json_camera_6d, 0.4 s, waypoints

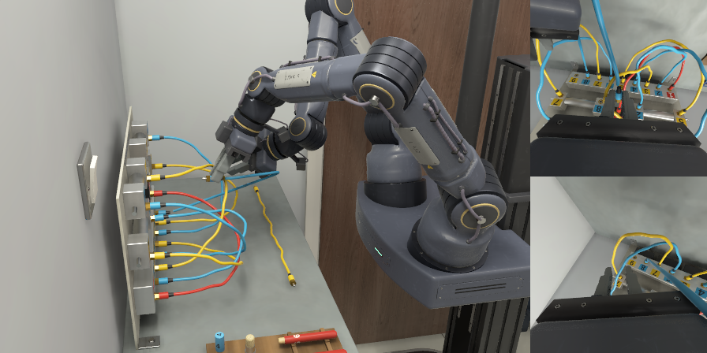R -78 -28 1341, -78 31 55, -3 85 -53, 23. L -105 -5 1184, -51 79 35, 18 49 -85, 12. Base. Camera 727, 0 -91 -42
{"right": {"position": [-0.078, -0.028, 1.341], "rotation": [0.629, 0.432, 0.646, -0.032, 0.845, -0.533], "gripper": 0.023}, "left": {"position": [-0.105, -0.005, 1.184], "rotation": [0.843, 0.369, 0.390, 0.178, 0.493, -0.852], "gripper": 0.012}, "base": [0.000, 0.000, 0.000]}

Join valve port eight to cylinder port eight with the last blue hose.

{"right": {"position": [-0.081, -0.020, 1.320], "rotation": [0.612, 0.366, 0.701, 0.022, 0.878, -0.478], "gripper": 0.023}, "left": {"position": [-0.087, -0.006, 1.143], "rotation": [0.870, 0.285, 0.403, 0.211, 0.524, -0.826], "gripper": 0.000}, "base": [-0.001, 0.001, -0.001]}
